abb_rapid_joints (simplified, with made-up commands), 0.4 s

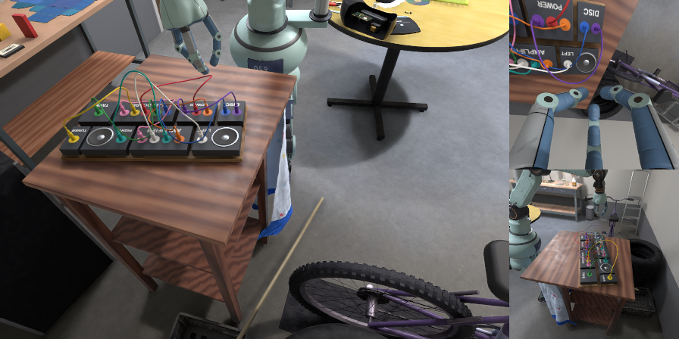R joints 15 27 62 17 82 -86, 569 -81 1120, 9 24 -97, 35 90 25, 22, tips 0 -18 146, 17 9 147, -16 9 147. Torso joints 244. Base. Camera 1148 107 1478, -63 -10 -77, -11 99 -5
MoveAbsJ [15.1,26.7,61.6,17.3,81.7,-86.0], v10, fine, tool0;
g_MoveTo 21.5;
Set_thumb [0.0,-18.3,146.4];
Set_index [16.6,9.3,146.5];
Set_middle [-16.5,9.3,146.5];
Set_torso [244.0];
Set_base [0.0,0.0,0.0];

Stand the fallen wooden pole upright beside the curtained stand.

MoveAbsJ [15.1,26.6,61.7,17.3,81.7,-85.9], v30, fine, tool0;
g_MoveTo 21.3;
Set_thumb [0.0,-19.0,146.7];
Set_index [16.7,9.7,146.8];
Set_middle [-16.8,9.4,146.8];
Set_base [1.3,6.3,0.4];
